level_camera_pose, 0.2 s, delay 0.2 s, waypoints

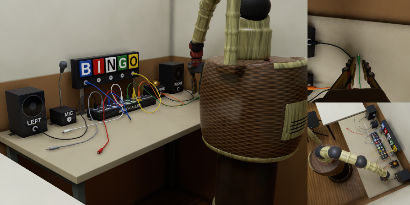R 263 473 1962, 6 99 10, 83 0 -55, 20. Base. Camera 1308, 0 27 96, 100 0 0
R566618741506599510583500445020 B500500500

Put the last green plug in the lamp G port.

R564624738505600507583500445017
